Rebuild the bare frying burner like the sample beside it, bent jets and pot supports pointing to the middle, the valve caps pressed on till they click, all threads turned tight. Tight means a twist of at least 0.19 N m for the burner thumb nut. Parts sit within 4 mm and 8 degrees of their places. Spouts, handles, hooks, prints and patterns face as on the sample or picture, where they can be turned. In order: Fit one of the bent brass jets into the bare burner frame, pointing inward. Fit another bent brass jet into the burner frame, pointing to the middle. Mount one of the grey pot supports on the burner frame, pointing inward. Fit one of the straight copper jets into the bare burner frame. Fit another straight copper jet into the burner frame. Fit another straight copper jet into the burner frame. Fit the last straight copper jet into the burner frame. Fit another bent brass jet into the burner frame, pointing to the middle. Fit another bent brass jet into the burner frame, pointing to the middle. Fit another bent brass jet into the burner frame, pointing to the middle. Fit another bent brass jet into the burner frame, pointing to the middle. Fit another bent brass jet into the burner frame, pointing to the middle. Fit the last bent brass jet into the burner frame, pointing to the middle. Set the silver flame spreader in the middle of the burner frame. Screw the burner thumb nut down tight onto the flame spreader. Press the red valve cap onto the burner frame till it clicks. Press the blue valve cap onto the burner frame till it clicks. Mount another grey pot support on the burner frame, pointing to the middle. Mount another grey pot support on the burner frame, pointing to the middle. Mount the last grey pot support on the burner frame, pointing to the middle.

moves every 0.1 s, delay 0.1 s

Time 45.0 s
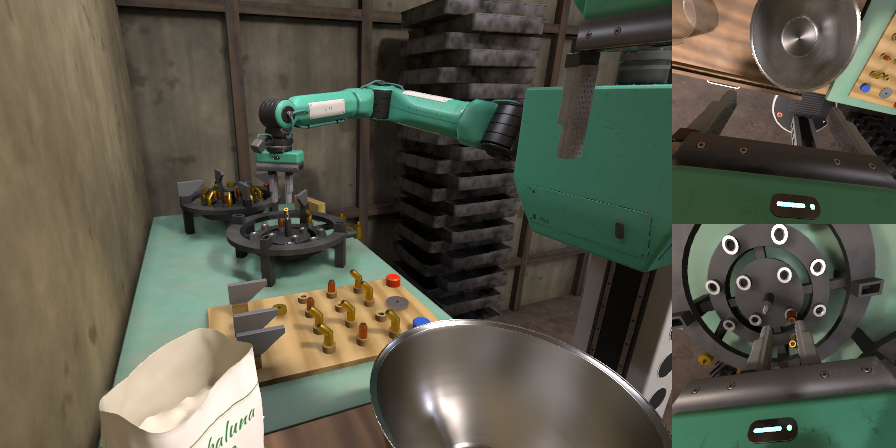C519 R471563491500600499403500524027e539505556 L561514322500600500460500592110e645474285

R525487455
R527501453e486490481
R525510456e486493481
R523513462e487495482
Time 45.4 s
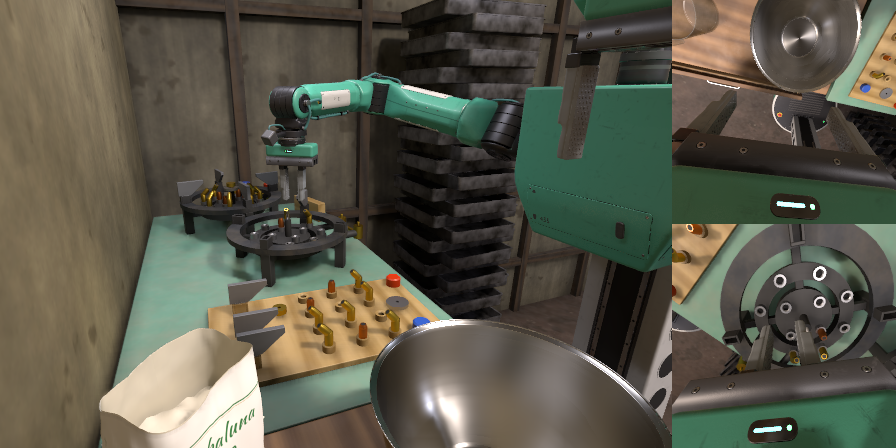C519 R481559472500600500403499524027e535501550 L561514322500600500460500592110e645474285

R521515465e486497480
R521517465499499500500e485498478
R523521461e483500474
R525525457e481501469
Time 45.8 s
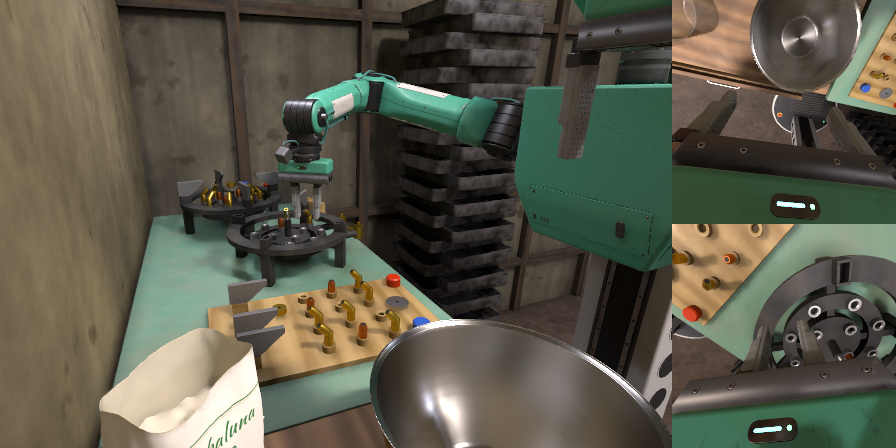C519 R490566457500600500403500523033e530499542 L561514322500600500460500592110e645474285

R526528456e480502465
R524530459e480506463
R521533465e482509466
R516532475e486511473
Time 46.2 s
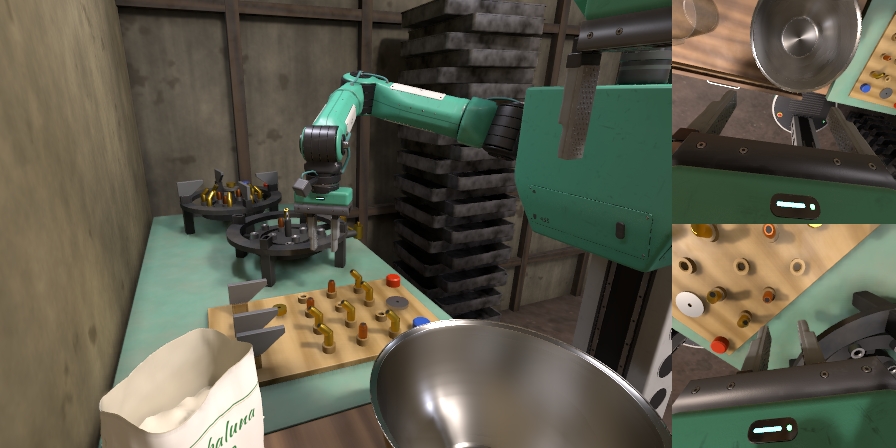C519 R499579439500600500403500523033e522500528 L561514322500600500460500592110e645474285

R508527488e492509485
R503517498
R501506501
R501500501
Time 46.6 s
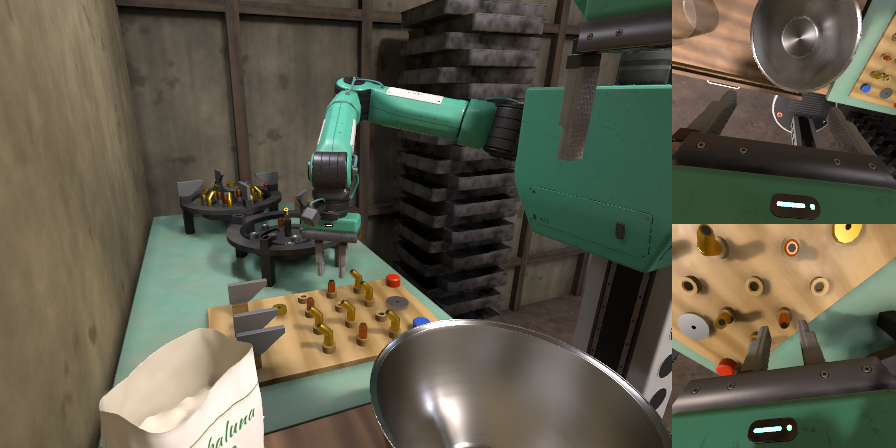C519 R502589434500600500403500523033e518503521 L561514322500600500460500592110e645474285

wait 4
R500499501
hold
hold
R501500501
hold
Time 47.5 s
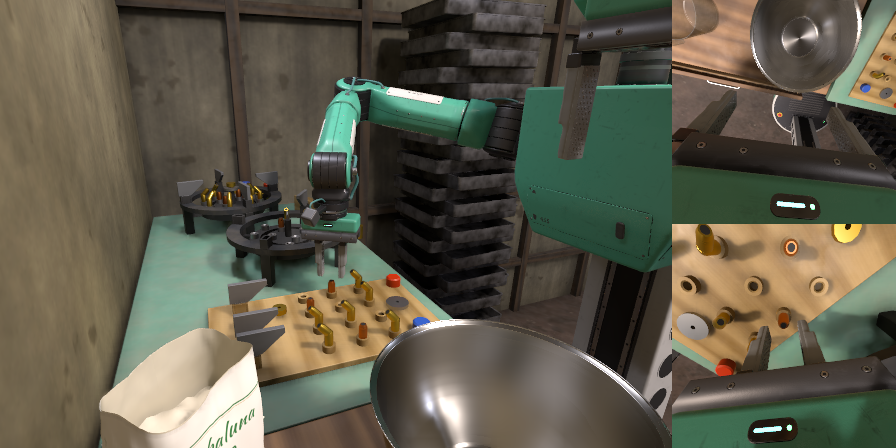C519 R502589434500600500403500523033e518504521 L561514322500600500460500592110e645474285

R501500501
R501505501
R501511500
R501514500
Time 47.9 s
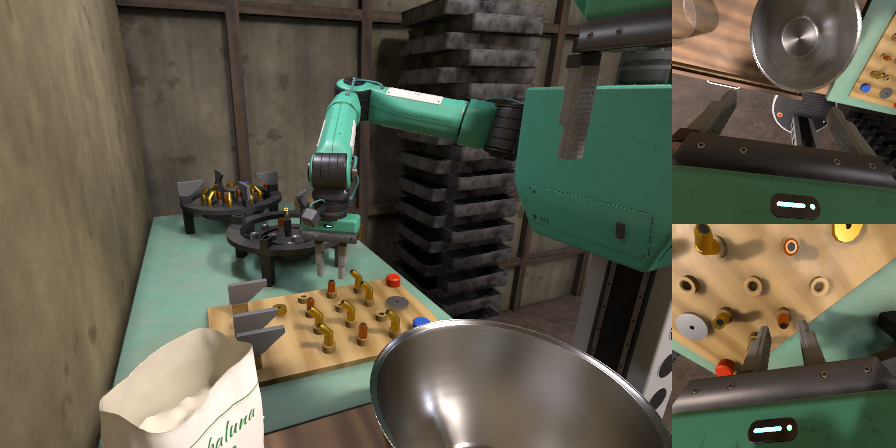C519 R502590434500600500403500523033e518504521 L561514322500600500460500592110e645474285

R500514500
R501511501
R501507501
hold
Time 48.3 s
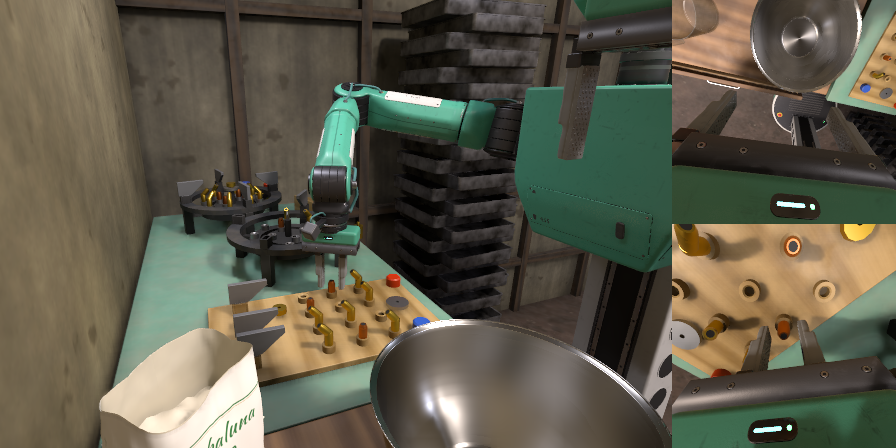C519 R502596434500600500403500523033e517507520 L561514322500600500460500592110e645474285

hold
R501499500500500499467
hold
hold
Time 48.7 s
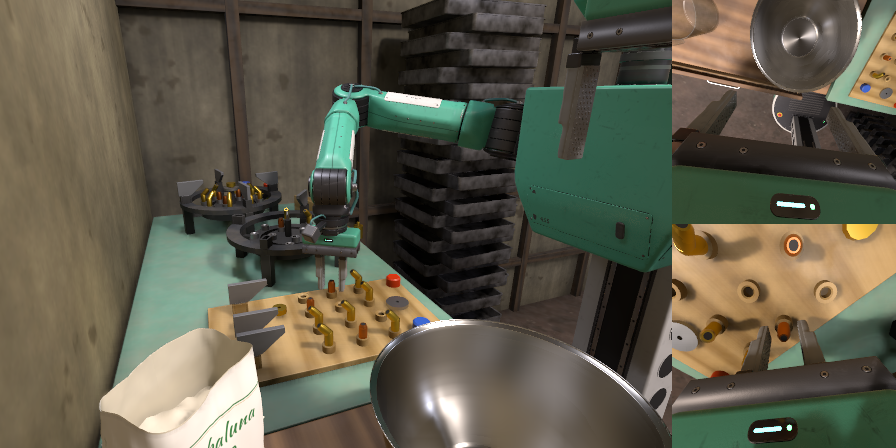C519 R502597434500600500403500523033e516508520 L561514322500600500460500592110e645474285

hold
hold
hold
R500488501
R500475502
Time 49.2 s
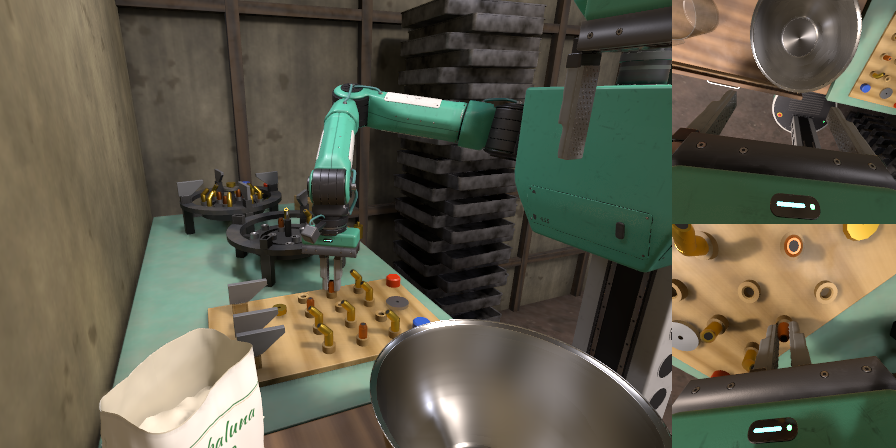C519 R502597434501600500403501523013e516508520 L561514322500600500460500592110e645474285

R498460509
R495453519e513480523
R490455533
R487464543
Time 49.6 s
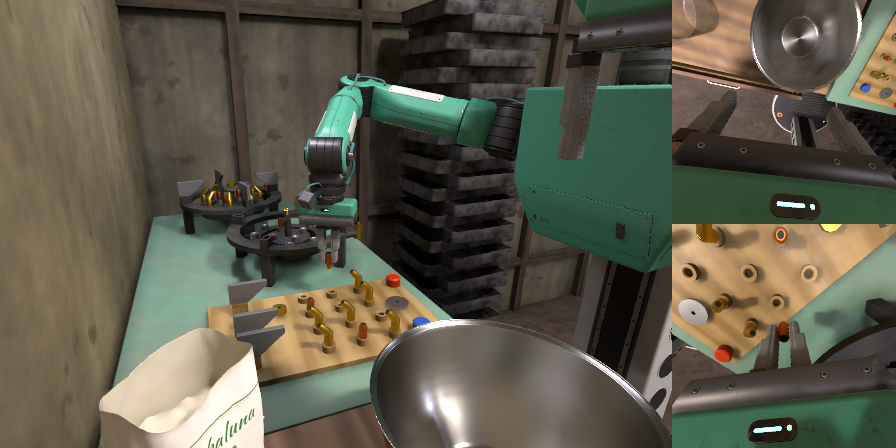C519 R500580440500600499403500523013e520502526 L561514322500600500460500592110e645474285

R484473550500501500500
R483480552
R482484554e524505536
R482487554e524506533
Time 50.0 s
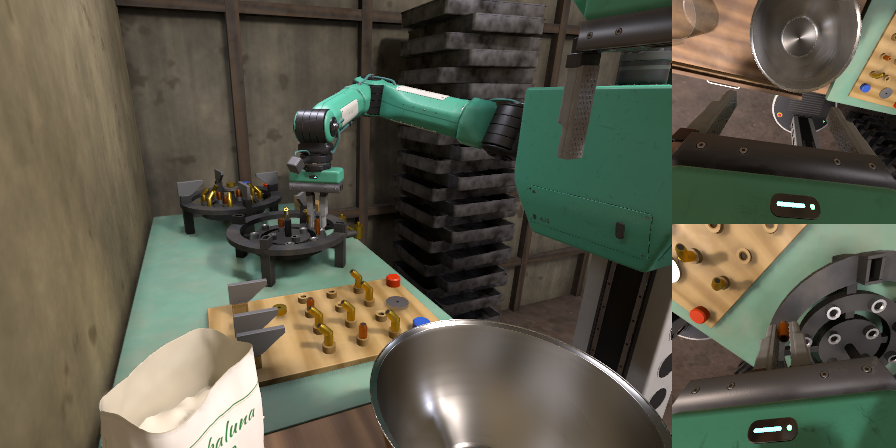C519 R494569461500600499403501524013e530501543 L561514322500600500460500592110e645474285

R483491555e523510530
R483497555e522513527
R485507549e518513521
R487517541
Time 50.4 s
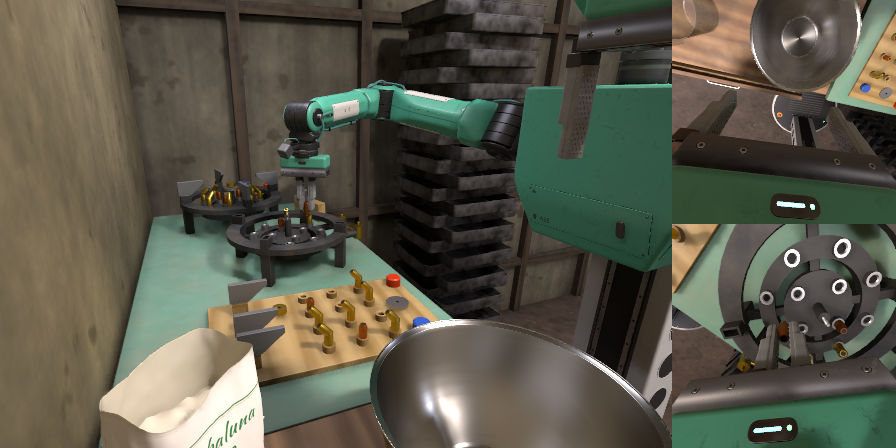C519 R486567484500600499403501524013e541505557 L561514322500600500460500592110e645474285

R493522525
R498521509
R501513501
hold
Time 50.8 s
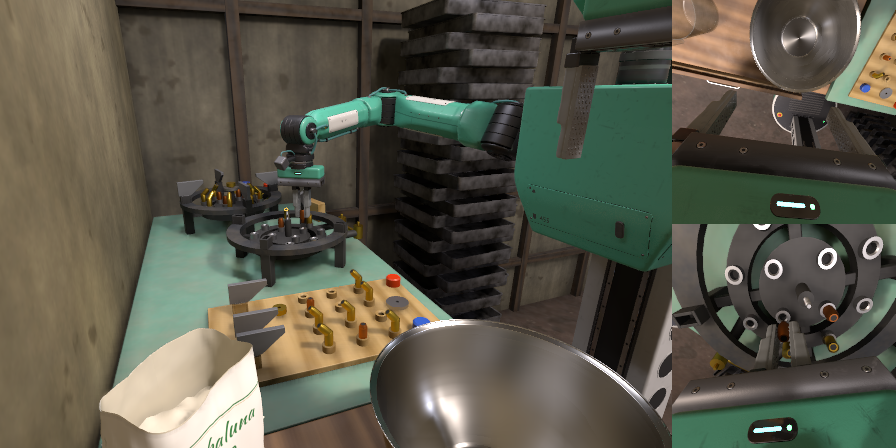C519 R483576493500600499403501524013e545510562 L561514322500600500460500592110e645474285

hold
hold
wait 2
R501499499
R502499498
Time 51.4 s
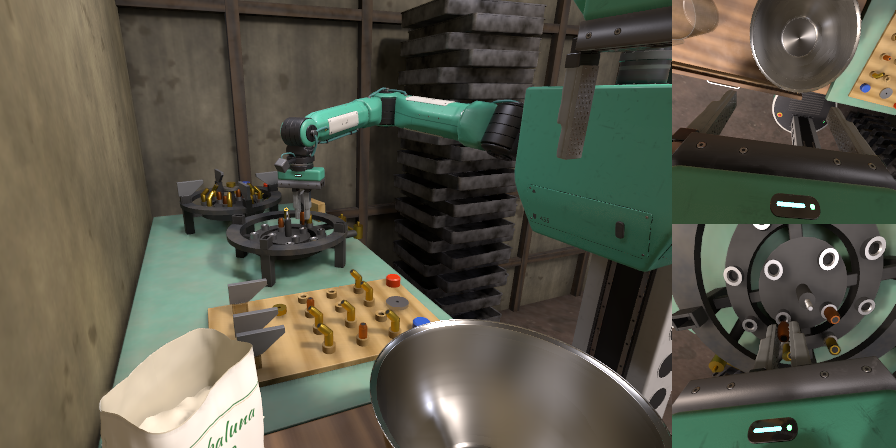C519 R483576492500600499403500524013e545511562 L561514322500600500460500592110e645474285

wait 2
R501498500
hold
R501501500
R501504500
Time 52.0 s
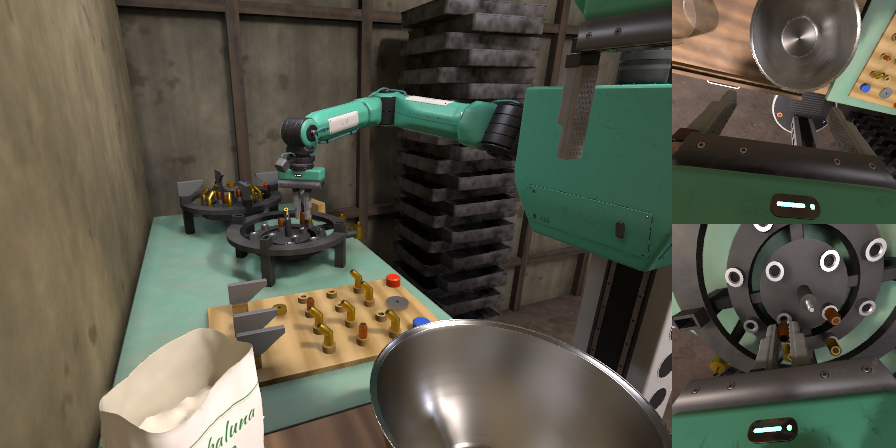C519 R483576492500600499403500524013e545510562 L561514322500600500460500592110e645474285

R501507501
R501507501500499501500
R501508500
R501508500
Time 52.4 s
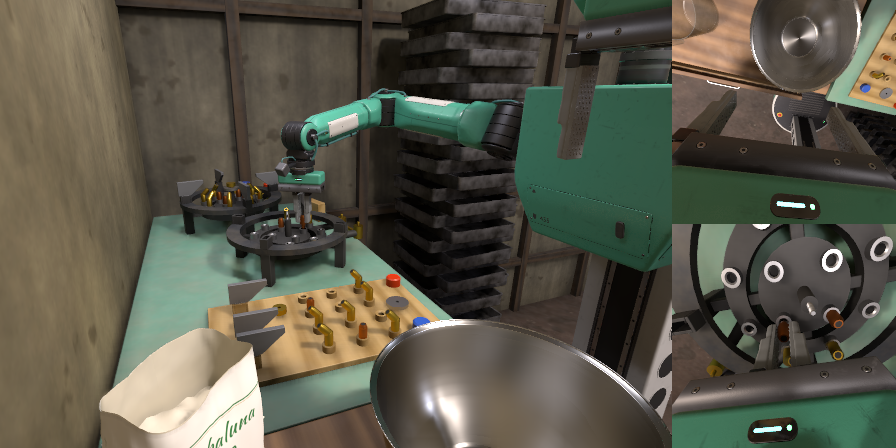C519 R483579492500600499403500523013e545511562 L561514322500600500460500592110e645474285

R501506500
R501503500
hold
hold
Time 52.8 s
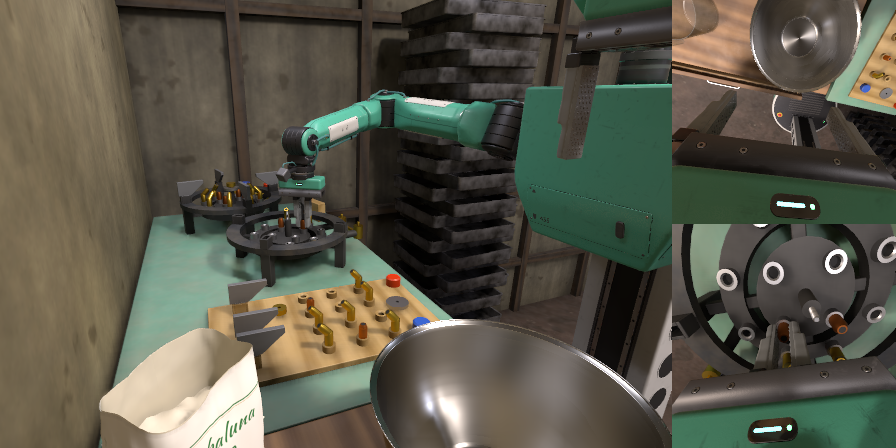C519 R483582492500600499403500523013e544512562 L561514322500600500460500592110e645474285

R501500500500500500514
hold
hold
hold
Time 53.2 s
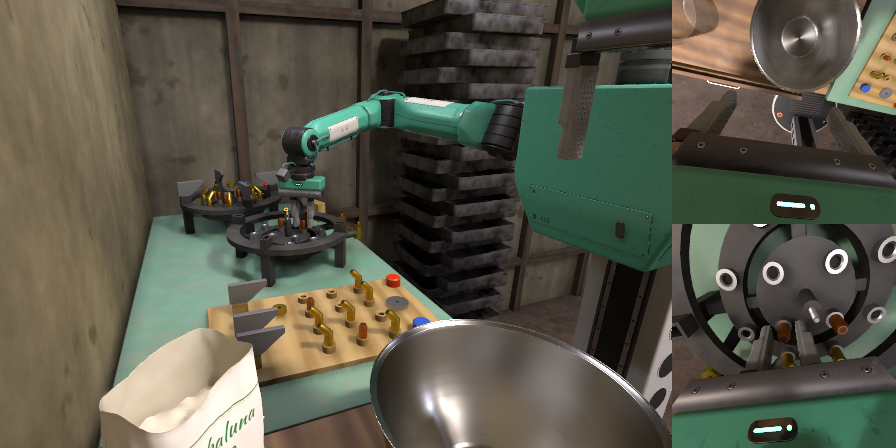C519 R483582492500600499403500523027e544512562 L561514322500600500460500592110e645474285

R501493499
R501484499
R502471495
R503458489e496486494
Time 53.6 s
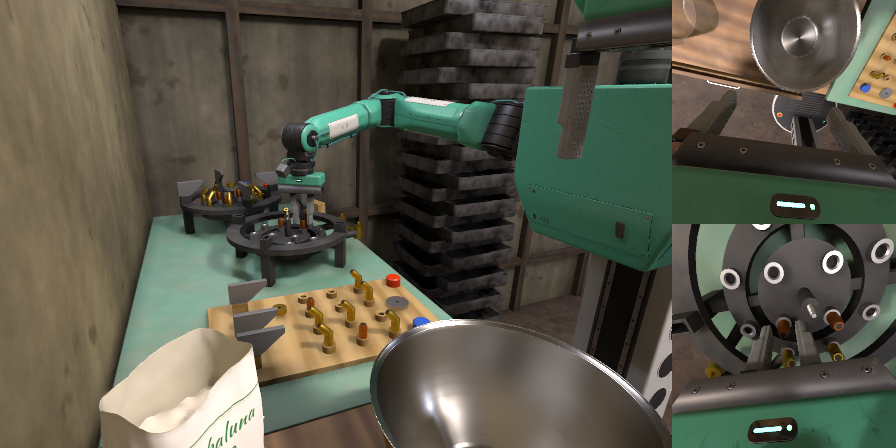C519 R483578492500600499403500523027e545511562 L561514322500600500460500592110e645474285

R504456478e490480487
R505463465
R506477454501500500506
R507491448
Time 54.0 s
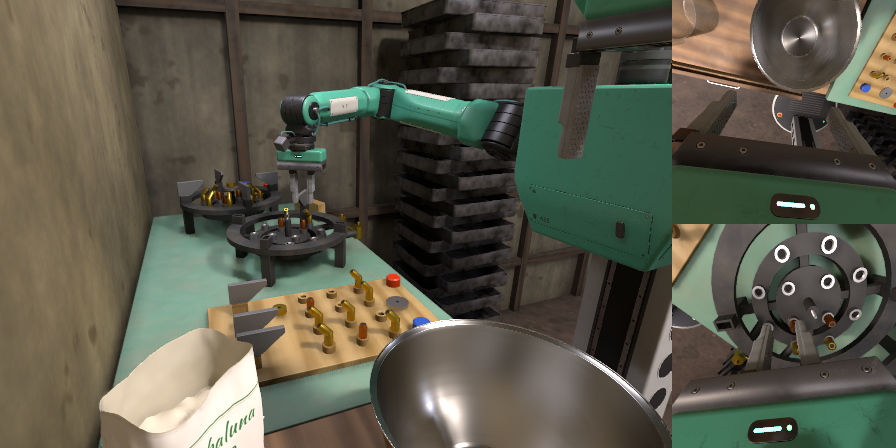C519 R485562481499600499403500523027e541505558 L561514322500600500460500592110e645474285

R508502446
R508509446e474488461
R508514447499500500500e475490459
R507516447
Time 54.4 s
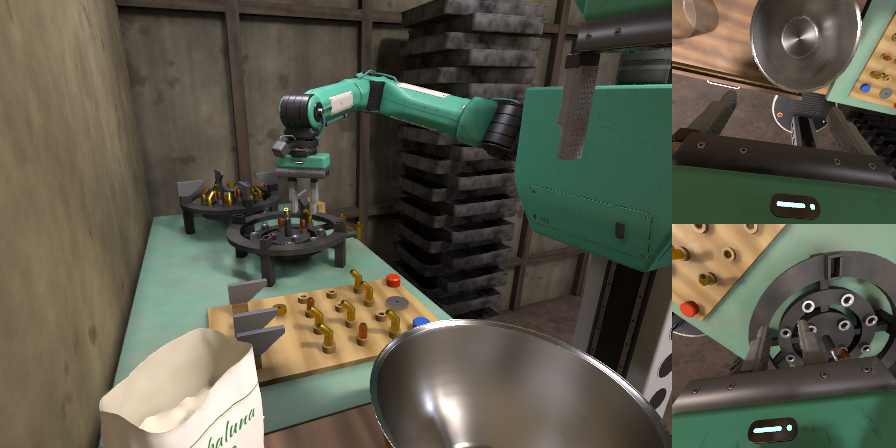C519 R487564458500600500403500523033e530499543 L561514322500600500460500592110e645474285

R507518448
R508519449
R508520450e480503452
R507521451e483503453
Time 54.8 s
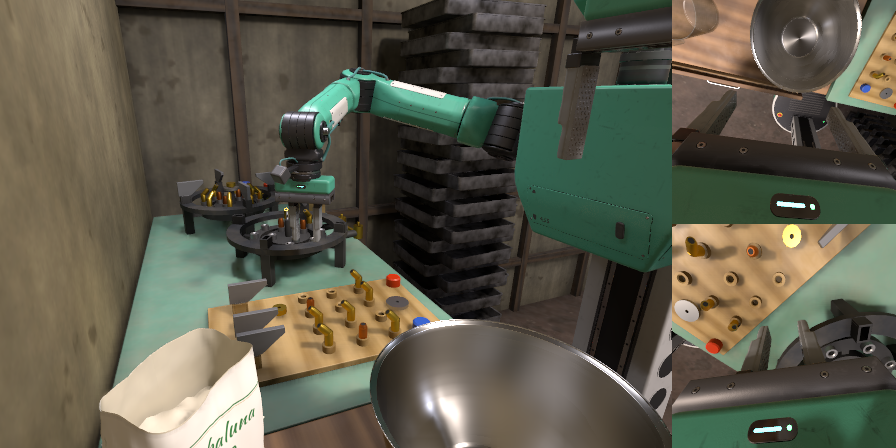C519 R490572436500600500403500523033e520498525 L561514322500600500460500592110e645474285

R506525455
R506530460
R505529472
R503523487
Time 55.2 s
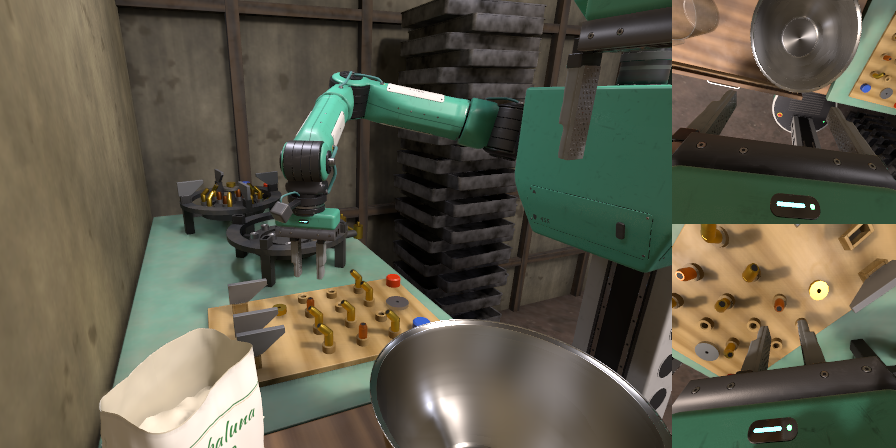C519 R492583417500600500403500523033e514501506 L561514322500600500460500592110e645474285

R501515498
hold
hold
hold
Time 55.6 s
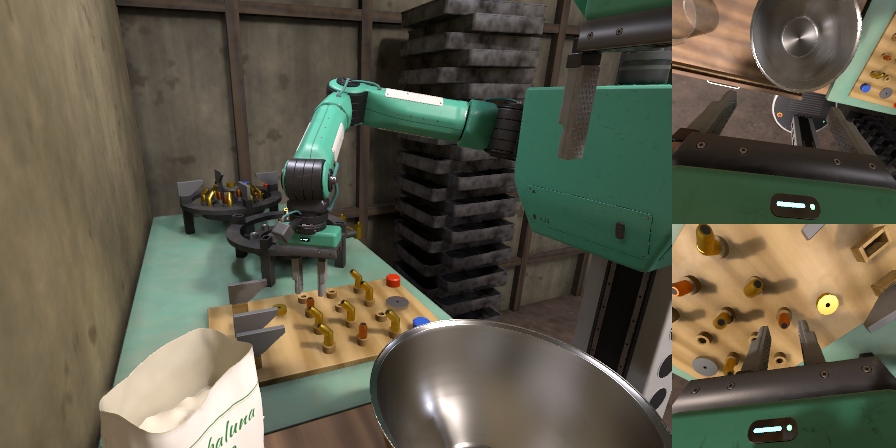C519 R492589416500600500403500523033e512505502 L561514322500600500460500592110e645474285

R501499500
R501502500
R501508501
R500513501
R500515501
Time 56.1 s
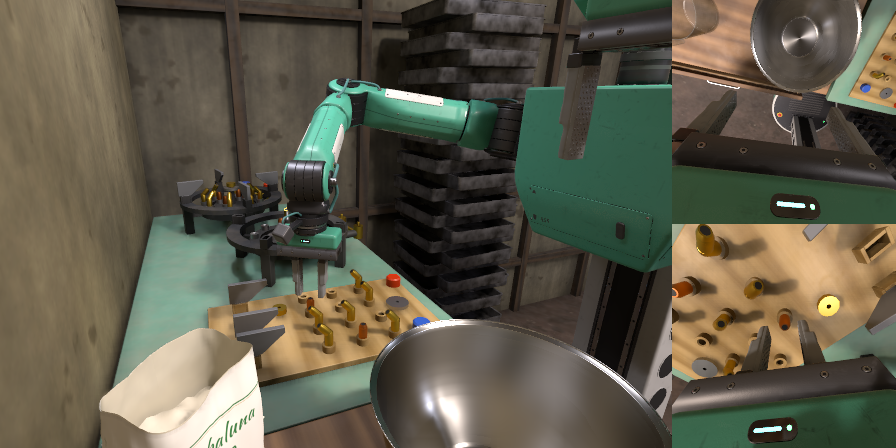C519 R492590415500600500403500523033e512505502 L561514322500600500460500592110e645474285

R501513500
R501509501
R501504501
R500501501
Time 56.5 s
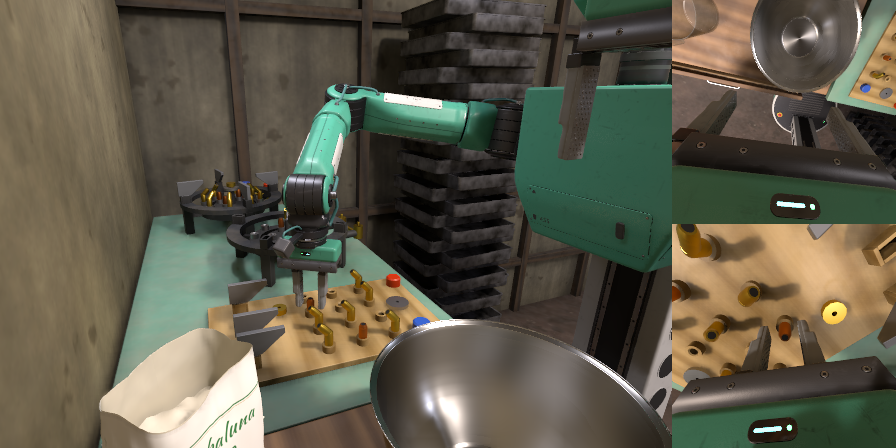C519 R492596415500600500403500523033e512508501 L561514322500600500460500592110e645474285

hold
R501499501500500500467
R501499501
hold
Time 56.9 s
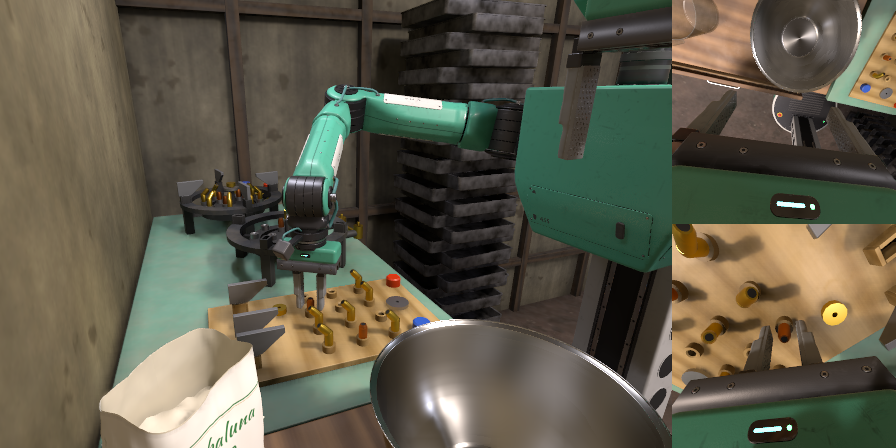C519 R492597415500600500403500523018e512509501 L561514322500600500460500592110e645474285

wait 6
R500499502
hold
hold
hold
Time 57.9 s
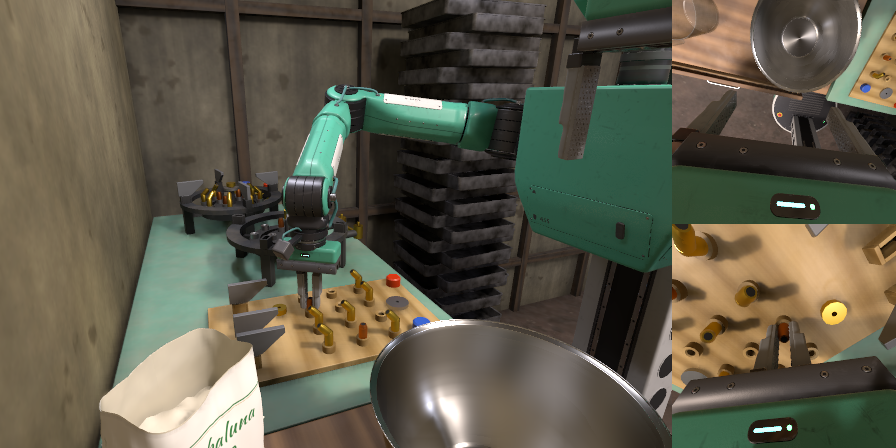C519 R492597416500600500403500523013e512509501 L561514322500600500460500592110e645474285

R501490501e501492499
R500479502
R496466511
R492460522
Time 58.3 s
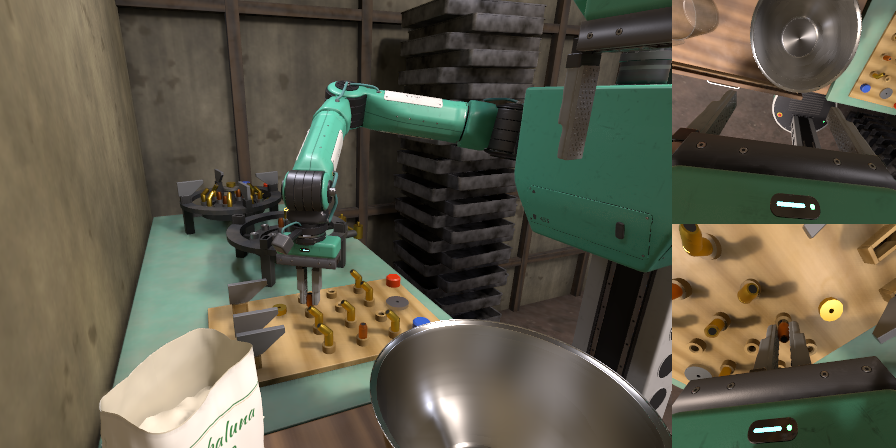C519 R492593416500600500403500523013e512506502 L561514322500600500460500592110e645474285

R487463535
R483471543
R480477548
R479480550e513496535
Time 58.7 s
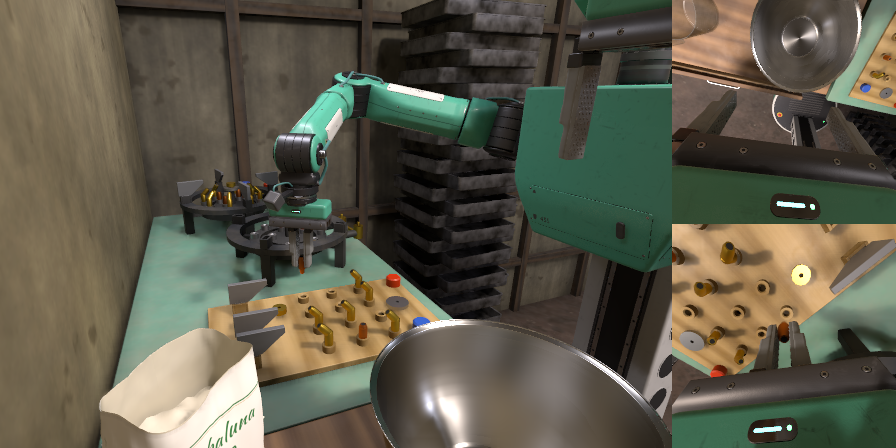C519 R487578429500600499403500523013e516501515 L561514322500600500460500592110e645474285

R479483550e514498534
R479485550e514501532
R480487550e513503528
R479488551e514503527
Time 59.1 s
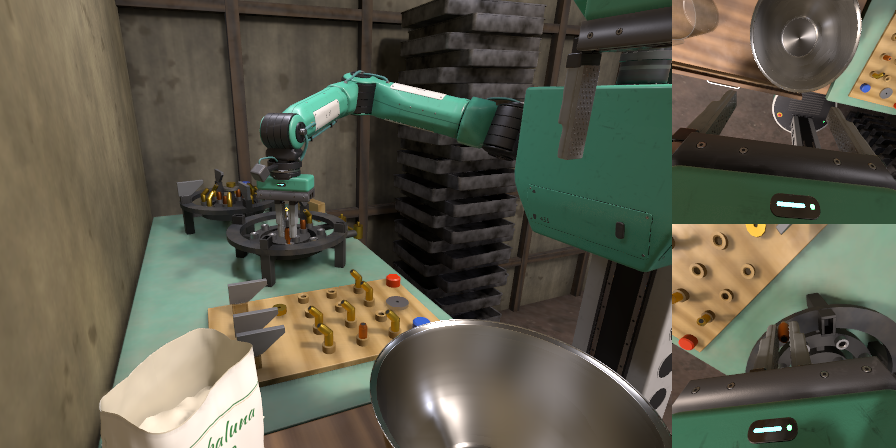C519 R478571450500600499403500523013e523500530 L561514322500600500460500592110e645474285

R479492551e513504524
R479496551
R482506545
R486516536
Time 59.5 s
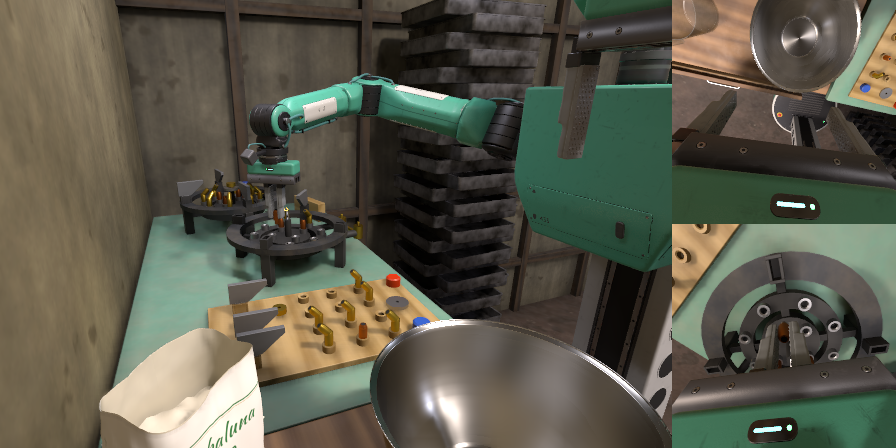C519 R469568471500600499403500523013e529502542 L561514322500600500460500592110e645474285

R492520521
R498517508500500500500
R501510500
hold
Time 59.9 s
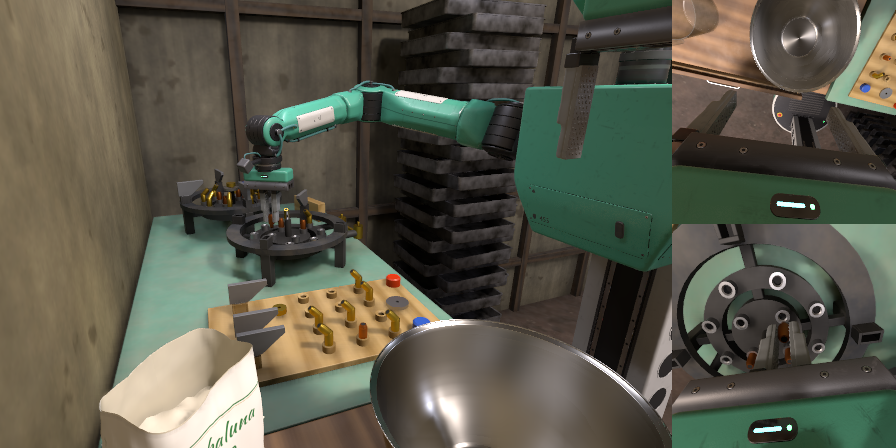C519 R464575481500600499403500523013e531506546 L561514322500600500460500592110e645474285

hold
R501499500
hold
R501503500
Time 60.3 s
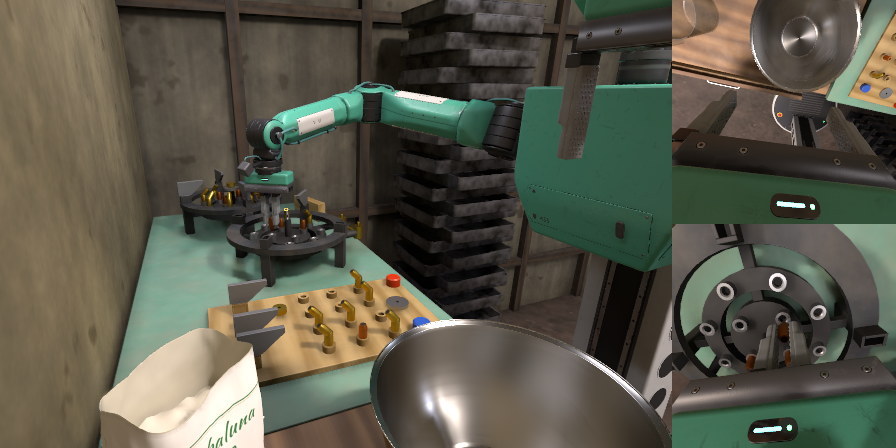C519 R464576481500600499403500523013e531506546 L561514322500600500460500592110e645474285

R502506499
R502507499
R501507499
R501507500
